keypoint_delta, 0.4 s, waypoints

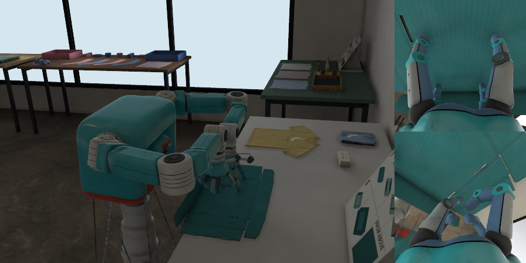R 40 691 1220, 0 100 0, -28 0 -96, 6, tips 0 0 123, 19 0 91, 0 20 91, -19 0 91. L 95 756 1414, 0 100 0, 47 0 -88, 126, tips 0 73 123, 72 0 123, 0 -73 123, -72 0 123. Base. Camera 781, -1 35 94, 100 4 0

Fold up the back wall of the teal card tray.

R542501487513500497487499501t500500500i500500500m500500500r500500501 L490500503501500500499499499t500500500i499500500m500501500r500500500 B500500500
